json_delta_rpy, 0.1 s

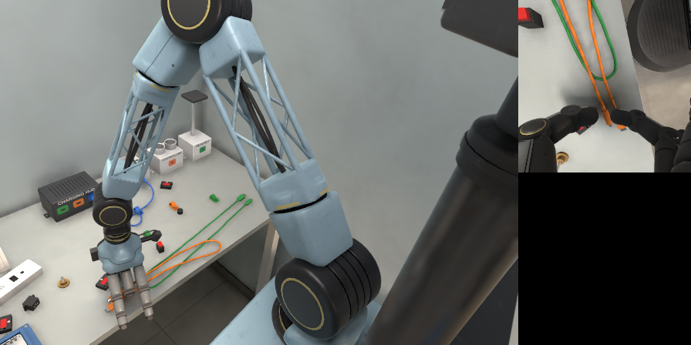R 535 87 39, -1 -1 -100, -91 41 0, 16, tips 0 -21 158, 30 124 157, 0 18 160, -30 122 159. Base. Camera -37 425 879, 43 -69 -58, -79 -60 12

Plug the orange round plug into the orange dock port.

{"arm": {"position": {"x": 1.5, "y": -1.3, "z": -3.1}}}
